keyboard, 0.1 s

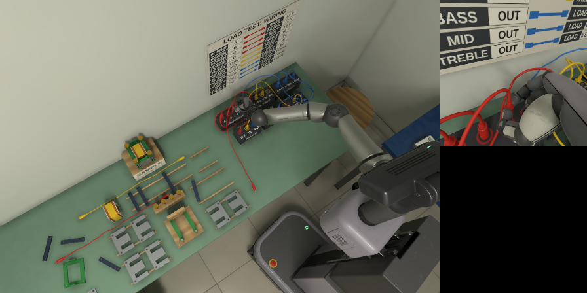R 81 1234 739, -66 73 20, 32 4 95, 2, tips 16 27 91, 15 46 93, 6 38 52, -9 37 47. Base. Camera 1329, 1 92 40, 100 -1 0

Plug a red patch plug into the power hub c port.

> f2 w1 x2
